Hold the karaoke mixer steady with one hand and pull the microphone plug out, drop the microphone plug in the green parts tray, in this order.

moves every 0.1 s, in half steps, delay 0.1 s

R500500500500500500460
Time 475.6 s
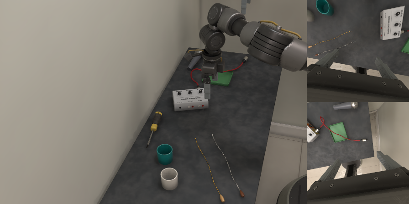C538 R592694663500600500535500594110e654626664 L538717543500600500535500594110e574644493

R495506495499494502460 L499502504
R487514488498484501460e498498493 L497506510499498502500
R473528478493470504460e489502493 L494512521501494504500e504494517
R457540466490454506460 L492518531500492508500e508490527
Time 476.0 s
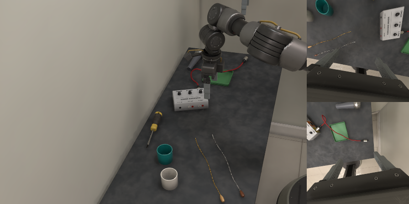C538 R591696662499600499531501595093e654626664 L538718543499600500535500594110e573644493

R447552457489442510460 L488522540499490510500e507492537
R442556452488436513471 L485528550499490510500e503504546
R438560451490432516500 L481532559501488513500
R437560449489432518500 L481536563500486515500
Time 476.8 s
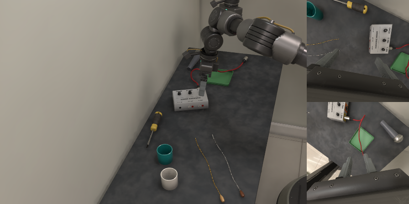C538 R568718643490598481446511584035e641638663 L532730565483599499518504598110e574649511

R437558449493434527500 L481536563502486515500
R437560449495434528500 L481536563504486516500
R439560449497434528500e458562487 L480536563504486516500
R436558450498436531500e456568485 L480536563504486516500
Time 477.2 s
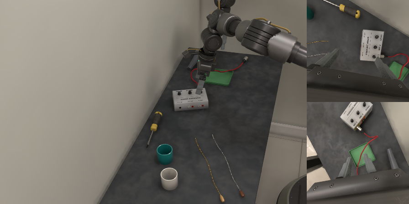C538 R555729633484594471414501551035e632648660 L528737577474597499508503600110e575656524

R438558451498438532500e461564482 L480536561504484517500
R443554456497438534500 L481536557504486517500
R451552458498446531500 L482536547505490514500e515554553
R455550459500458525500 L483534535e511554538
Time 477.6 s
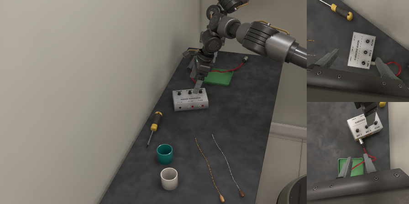C538 R544741624479590462402482511035e624660656 L524744589464593498498501600110e579665537

R464548464502476517500e474552475 L487532517e505546528
R475544471 L490526506e504530517
R488532484499498504500 L494516500e499520504
R495514495
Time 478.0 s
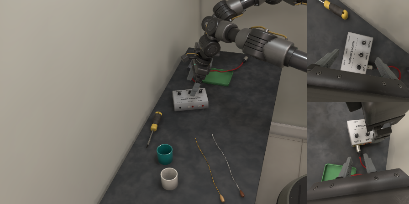C538 R537750618477588459404473496035e619669651 L522750592463593499496500600110e581674543

hold
hold
hold
L494514500
L489530501
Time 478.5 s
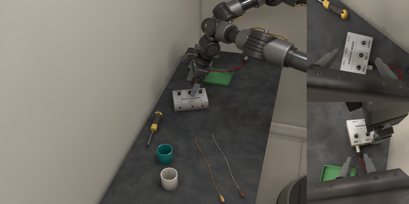C538 R537751617476588458404472497035e618671651 L522750592462593499496500600110e581675543

L483548502
R501502498 L479554501
R498516493 L478554498
R493532486 L482550499
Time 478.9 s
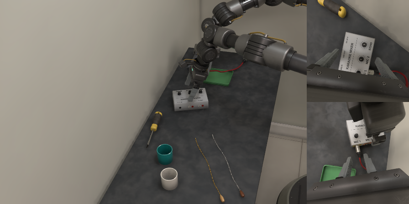C538 R537751617476588458404472497035e618671651 L519757593463593499496500600110e582682547

R489548479 L484542498500498500500
R486556476 L487532501500500500460
R486558474 L493516502500500500460
R486552476 L498504501499500502460
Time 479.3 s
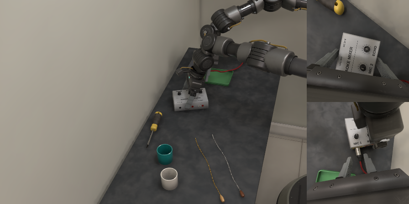C538 R535759614477588458404473496035e616678647 L515767592463593499496500600110e587693553

R489542479 L500498500499500502460
R492532483 L500500500500500500490
R496518493 L500500500500500500490
L499498502499500502490
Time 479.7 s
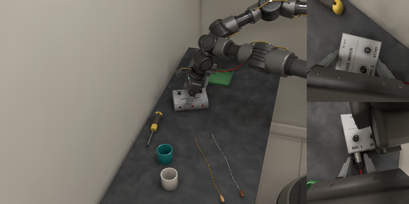C538 R533768610477588458404473497035e613685641 L515767592463593499496500600100e588694554

hold
R501500498500500500465
hold
hold
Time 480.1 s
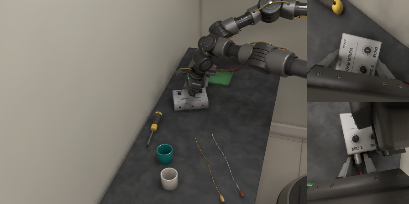C538 R533769609476588458404472497029e613686641 L515767592463593499496500600100e588694554

hold
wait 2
R500500508502500501500 L499500498
R500500516 L499500496498502501500
R498502522504500499500
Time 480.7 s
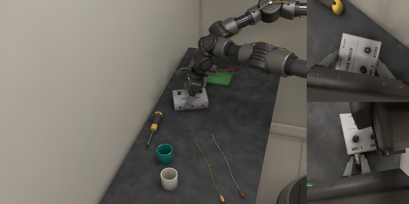C538 R533769609476588458404472497017e613686641 L515767592463593499496500600100e588694554

R498502531 L498500493496504501500
R498502532
R498504531 L496500491494506500500
R499504512
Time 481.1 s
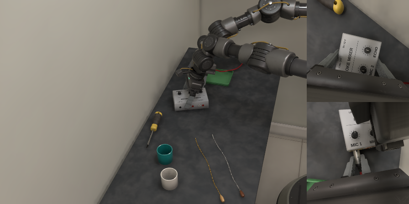C538 R532769613477588459404473496017e613687641 L515767592463593498496501600100e588694554

R498500508502500501500
R500498506502502501500
R500498508 L501502496498498501500
R502500509
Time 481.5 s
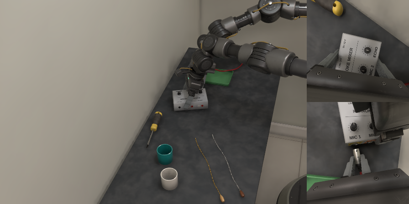C538 R532769615476589460404473496017e613687641 L515767592463593498498502600100e588694554

R500500508
R500500506500502500500 L501502498498498501500
R500500506
R500496500498500499500 L501502502502496501500
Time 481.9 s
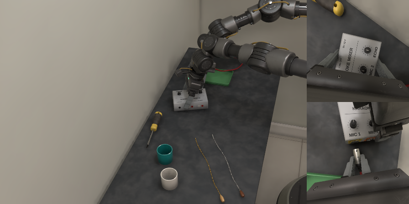C538 R532769617476589461404473497017e613687642 L515767591463593497498502600100e588694554

R500494494496496501500 L502502507504496501500
L502500507504498501500
hold
hold
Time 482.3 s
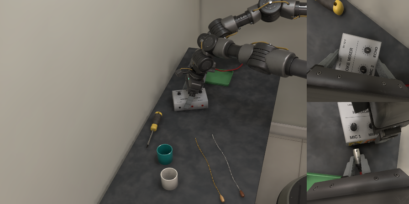C538 R532769616476588459404472496017e613687643 L515767592462593498496500600100e588695554

hold
hold
R500482500 L500500500500500500514
R502462501
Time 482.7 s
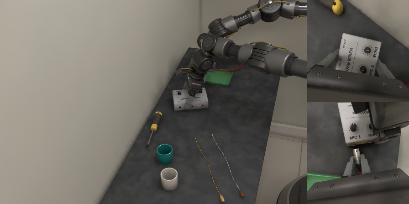C538 R532769616476588459404472496017e613687643 L515767592462593498496500600100e588694554

R503430503
R507410504 L502496499
R517398513501502496500 L502480499e498488501
R533406523504506493500 L504456499e492466492
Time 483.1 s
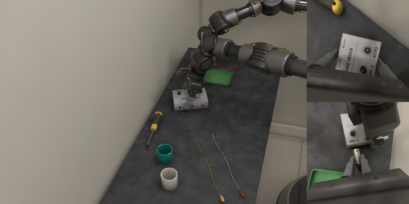C538 R533757617476588459404472496017e615678645 L515767593462593498496500600110e588694554

R548432539514520487500 L507426498
R561462553523532483500 L512402493
R569492559530538479500 L513390481
R571510562530540481500 L513390466e462400430
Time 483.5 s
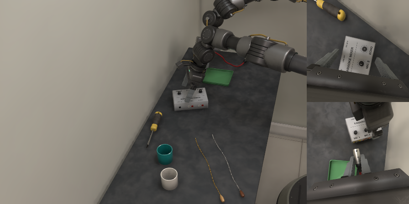C538 R541744624478592468403479506017e620664651 L516755592462592498496500600110e585684550

R561528553525532484500 L513394456e469406428
R549542542517524490500 L512400454e480410433
R534556527510512494500 L510420461e491428448
R522566518 L508442471e498448467
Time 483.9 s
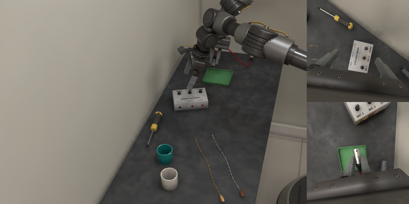C538 R553748634483598488404486525017e624659655 L519734585462592499496500600110e578665536

R513574512 L506470483
R508572508
R505562505
R503548503e496542509
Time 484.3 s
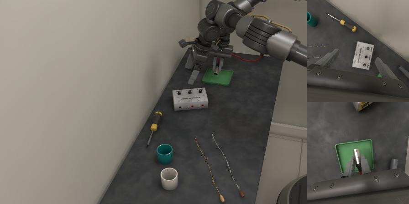C538 R556761636484598490404487526017e623667658 L520726581462593499496500600110e578658531

R502526501
R502510499
hold
hold
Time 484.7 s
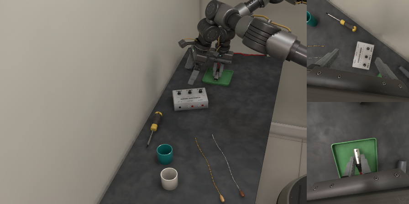C538 R557768637484598490404487526017e623672660 L520727581462593498496500600110e578658531

hold
hold
hold
hold
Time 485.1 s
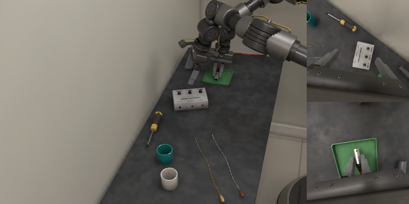C538 R557768637484598490404487526017e623672660 L520727581462593498496500600110e578658531

hold
hold
hold
hold
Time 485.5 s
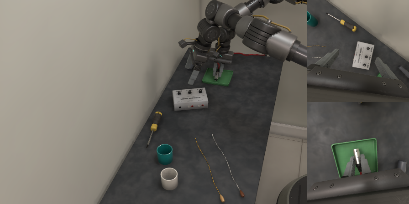C538 R557768637484598490404487526017e623672660 L520727581462593498496500600110e578658531

hold
hold
hold
hold
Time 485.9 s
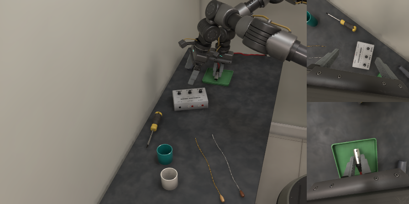C538 R557768637484598490404487526017e623672660 L520727581462593498496500600110e578658531

R498484499
R495466497
R490440491500504500500
R487422486500508500500
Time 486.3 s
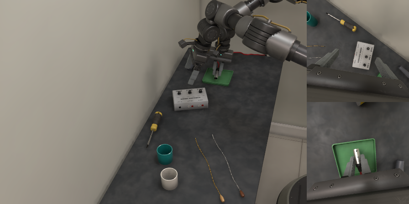C538 R556765637484598490404487526017e623671659 L520727581462593498496500600110e578658531

R479410484499518502500
R474408481497528503500
R472408480497536503500
R471410478495538503500
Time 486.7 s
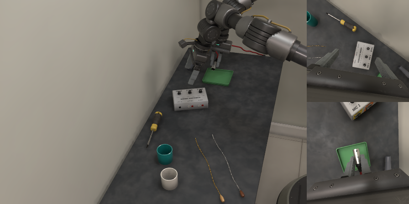C538 R553749634481598491408486537017e623662656 L520727581462593498496500600110e578658531

R471410478495538505500e499456465
R471410478495536505500e499456463
R471408478495536505500e498458458 L500498500
R471410478495536505500e497462454
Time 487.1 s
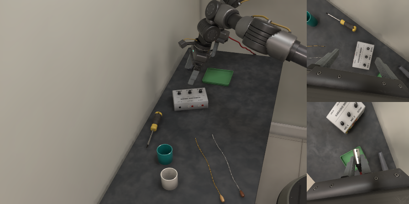C538 R548734630477597493419485557017e623654650 L520727581462593498496500600110e578658531

R473412478495536505500
R473416478495534505500
R477432484495528505500
R485452488495520503500
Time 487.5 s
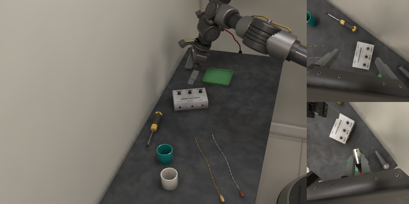C538 R541714626472596495438486577017e622647641 L520726581462593498496500600110e578658532

R493474494498510501500
hold
hold
hold
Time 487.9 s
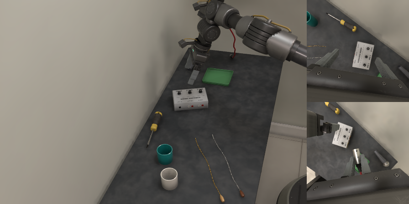C538 R539708624470595496446486583017e622645636 L520726581462593498496500600110e578658532

R500500500
hold
hold
hold
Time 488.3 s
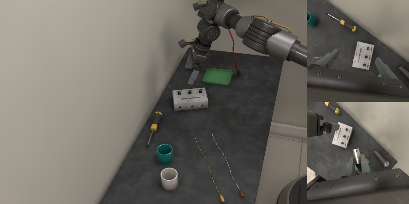C538 R539708624470595496445486583017e622645636 L520726581462593498496500600110e578658531

hold
hold
hold
hold
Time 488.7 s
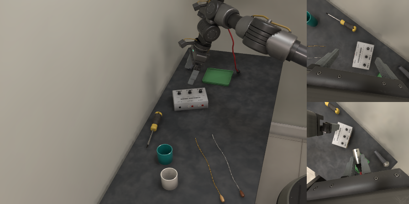C538 R539708624470595496445486583017e622645636 L520726581462593498496500600110e578658531

hold
R501510502502492499500
R505522505503484497500
R506540510505472495500
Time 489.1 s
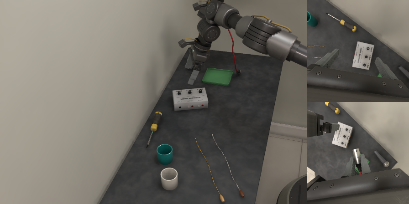C538 R539708624470595496444486582017e622646636 L520726581462593498496500600110e578658532

R509552515507462496500
R511560515507456496500
R511562515507456496500
R511562515505454495500
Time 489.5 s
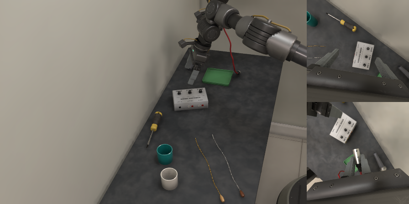C538 R540718626474596494426485566017e621649639 L520726581462593498496500600110e578658531

R509562515505454495500
R509560515505454495500
R511558515505454495500
R511556513505456497500
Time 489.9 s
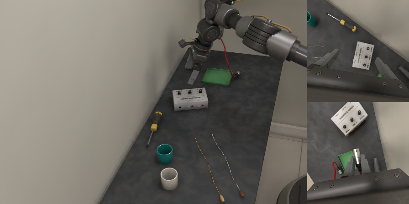C538 R542730629480598490409485540017e620655642 L520726581462593498496500600110e578658531

R511556513505458497500
R513562514502472499500
R513568514500484500500
R513562514500494500500
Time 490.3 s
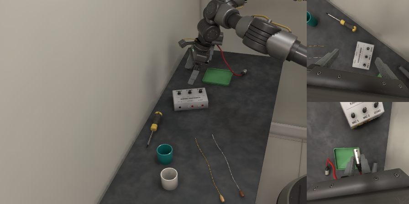C538 R544741632485598489402487513017e618660644 L520726581462593498496500600110e578658531

R512548511500496500500
R507528506
hold
hold
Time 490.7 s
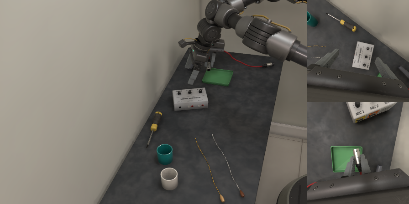C538 R546751634486598488401487510017e618666648 L520726581462593498496500600110e578658531

hold
hold
hold
R503508503501496502500
R507516504500490506500
